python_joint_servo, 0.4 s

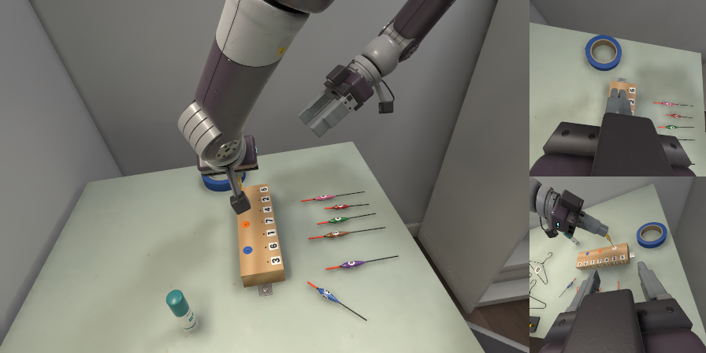R joints -4 10 92 46 106 41 -131, 522 -18 176, 51 66 -55, 70 -69 -18, 70. L joints 7 54 24 67 70 35 -120, 613 137 133, 36 -50 -79, -81 -59 1, 2. Torso joints 800. Camera 283 480 496, 47 -61 -64, -84 -53 -11
right.servo_j([-0.067, 0.175, 1.608, 0.806, 1.854, 0.709, -2.281])
right.gripper.move(0.070)
left.servo_j([0.126, 0.950, 0.425, 1.162, 1.218, 0.617, -2.100])
left.gripper.move(0.002)
torso.move(0.800)

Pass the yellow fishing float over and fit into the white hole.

left.servo_j([0.125, 0.968, 0.437, 1.145, 1.238, 0.611, -2.122])
left.gripper.move(0.000)
